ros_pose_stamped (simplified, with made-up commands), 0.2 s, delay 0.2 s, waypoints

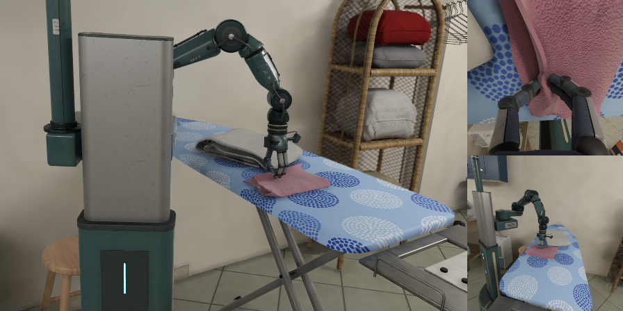R 189 -400 926, -4 -2 -100, -85 -53 4, 13, tips 0 -14 123, 10 12 124, -10 14 123. Camera -1167 -163 1385, 95 -8 -29, -6 -100 6
pose: {position: {x: 0.1887, y: -0.3996, z: 0.9262}, orientation: {x: 0.875, y: -0.483, z: -0.010, w: 0.018}}
gripper: {position: 0.0126}
thumb: {thumb_x: 0.0000, thumb_y: -0.0138, thumb_z: 0.1228}
index: {index_x: 0.0097, index_y: 0.0123, index_z: 0.1236}
middle: {middle_x: -0.0097, middle_y: 0.0141, middle_z: 0.1233}

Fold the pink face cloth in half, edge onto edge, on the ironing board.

pose: {position: {x: 0.1805, y: -0.4028, z: 0.9492}, orientation: {x: 0.875, y: -0.484, z: -0.018, w: 0.028}}
gripper: {position: 0.0000}
thumb: {thumb_x: 0.0000, thumb_y: 0.0181, thumb_z: 0.1028}
index: {index_x: 0.0097, index_y: -0.0115, index_z: 0.1110}
middle: {middle_x: -0.0097, middle_y: -0.0117, middle_z: 0.1107}
